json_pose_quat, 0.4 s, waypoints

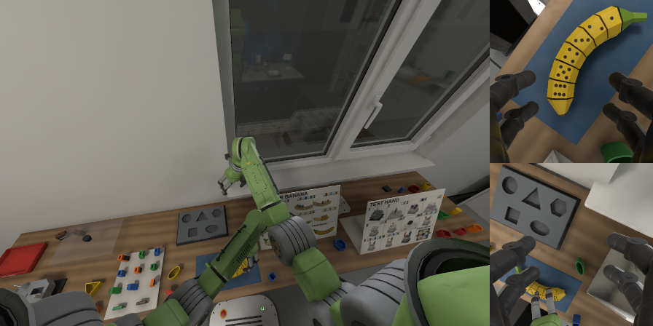R 556 8 307, 10 22 -97, 50 -85 -14, 69, tips 18 -42 147, 18 43 147, -18 42 146, -18 -43 146. L 304 -10 106, -23 29 -93, 77 64 1, 71, tips 19 44 146, 18 -43 147, -18 -43 147, -18 43 147. Base. Camera 114 -9 923, 68 -7 -73, -10 -100 0
{"right": {"position": [0.556, 0.008, 0.307], "rotation": [0.095, -0.959, -0.255, -0.078], "gripper": 0.069, "thumb": [0.018, -0.042, 0.147], "index": [0.018, 0.043, 0.147], "middle": [-0.018, 0.042, 0.146], "ring": [-0.018, -0.043, 0.146]}, "left": {"position": [0.304, -0.010, 0.106], "rotation": [0.171, -0.418, -0.888, -0.084], "gripper": 0.071, "thumb": [0.019, 0.044, 0.146], "index": [0.018, -0.043, 0.147], "middle": [-0.018, -0.043, 0.147], "ring": [-0.018, 0.043, 0.147]}, "base": [0.000, 0.000, 0.000]}

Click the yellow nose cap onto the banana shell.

{"right": {"rotation": [0.092, -0.958, -0.260, -0.074], "gripper": 0.070, "thumb": [0.018, -0.043, 0.147], "middle": [-0.018, 0.043, 0.146]}, "left": {"position": [0.320, 0.061, 0.147], "rotation": [0.085, -0.468, -0.878, -0.047], "gripper": 0.079, "thumb": [0.019, 0.048, 0.146], "index": [0.018, -0.048, 0.147], "middle": [-0.018, -0.048, 0.147], "ring": [-0.018, 0.048, 0.147]}, "base": [0.000, 0.001, 0.000]}
